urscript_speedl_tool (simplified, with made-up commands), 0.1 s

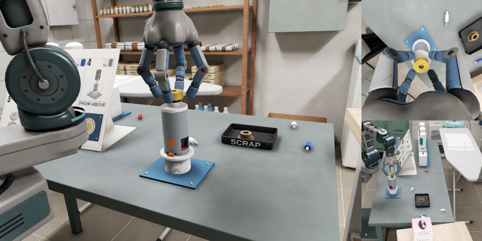R -21 136 574, 1 100 0, 96 -1 -28, 52, tips 0 -36 157, 36 0 157, 0 36 157, -36 0 157. Base. Camera 328, -2 33 94, 100 5 0

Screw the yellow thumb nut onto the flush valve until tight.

speedl(in_tool([0.000, 0.000, 0.000, 0.05, -0.04, -2.19]), a=5)
rq_move(171)
set_thumb([0.000, 0.000, 0.000])
set_index([0.000, 0.000, 0.000])
set_middle([0.000, 0.000, 0.000])
set_ring([0.000, 0.000, 0.000])
set_base([0.000, 0.000, 0.00])
